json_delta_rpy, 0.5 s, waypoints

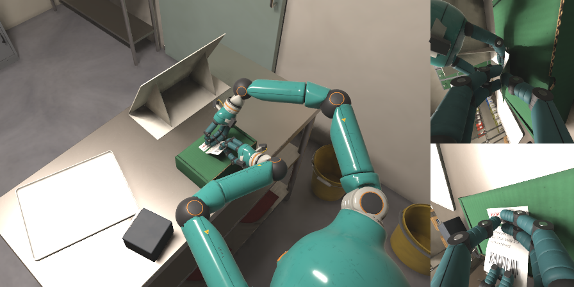R 635 -149 91, 12 56 -82, -16 -80 -57, 0, tips 0 -11 145, 12 5 145, -12 5 145. L 561 -150 117, 91 -1 -41, -41 12 -90, 0, tips 0 6 145, 12 -7 146, -12 -5 146. Base. Camera 30 428 1158, 43 -43 -79, -71 -71 0

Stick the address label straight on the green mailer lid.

{"right": {"position": {"x": -0.8, "y": 0.9, "z": -11.7}, "rotation": {"roll": -0.1, "pitch": 0.6, "yaw": 0.0}, "grip": 0.12, "thumb": {"thumb_x": 0.0, "thumb_y": -0.6, "thumb_z": 0.0}, "index": {"index_x": 0.0, "index_y": 16.6, "index_z": 5.3}, "middle": {"middle_x": 0.0, "middle_y": 15.5, "middle_z": 4.1}}, "left": {"position": {"x": 1.6, "y": 0.0, "z": -0.4}, "thumb": {"thumb_x": 0.0, "thumb_y": 1.3, "thumb_z": -0.1}, "index": {"index_x": 0.0, "index_y": -1.0, "index_z": -0.1}, "middle": {"middle_x": 0.0, "middle_y": -1.0, "middle_z": 0.0}}, "base": {"forward": -0.1, "left": 0.2, "turn_left": 0.0}}
